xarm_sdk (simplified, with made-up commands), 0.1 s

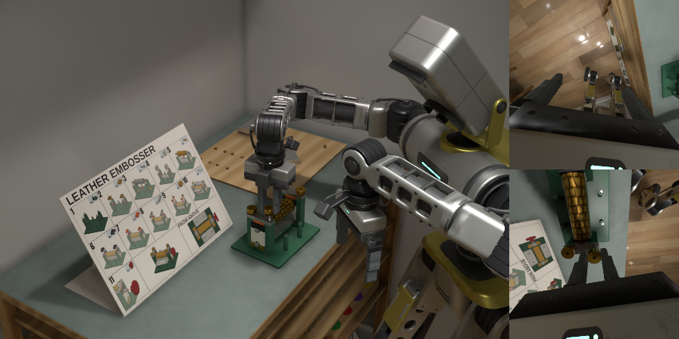R 409 -196 154, 0 0 -100, -70 72 0, 25. L 369 165 263, 0 0 -100, 0 -100 0, 110. Base. Camera 862 1045 1045, -27 -81 -51, -95 32 -1
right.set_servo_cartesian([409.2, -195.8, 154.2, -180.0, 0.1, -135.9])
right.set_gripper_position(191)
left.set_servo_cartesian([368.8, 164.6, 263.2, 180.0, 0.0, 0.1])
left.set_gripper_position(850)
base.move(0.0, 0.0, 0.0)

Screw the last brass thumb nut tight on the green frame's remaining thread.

right.set_servo_cartesian([409.1, -196.4, 153.3, -180.0, 0.1, -135.5])
right.set_gripper_position(0)
base.move(-0.1, 0.0, 0.0)
